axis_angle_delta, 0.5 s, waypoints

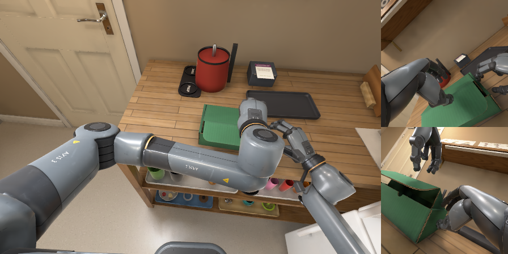R 499 -269 76, 66 46 -59, 61 12 78, 35, tips 17 21 124, 26 73 125, 6 73 125, -13 40 66. L 482 -165 174, 46 -6 -89, -88 13 -47, 43, tips 17 -17 124, 26 -77 125, 6 -77 125, -13 -41 66. Base. Head 2 52. Camera 125 3 592, 61 2 -79, 3 -100 0

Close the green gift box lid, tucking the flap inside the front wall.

right position: 0.2 0.2 -1.8; rotation: -0.40 0.86 0.31 0.5; gripper: 3.5; thumb: 0.0 0.0 0.0; index: 0.0 -0.1 0.0; middle: 0.0 0.0 0.0; ring: 0.0 0.1 -0.1
left position: -0.9 0.1 -4.1; rotation: -0.16 -0.98 -0.08 6.6; gripper: 4.3; thumb: 0.0 0.0 0.0; index: 0.0 0.1 0.0; middle: 0.0 0.0 0.0; ring: 0.0 0.0 0.0
base: 0.0 0.0 0.0
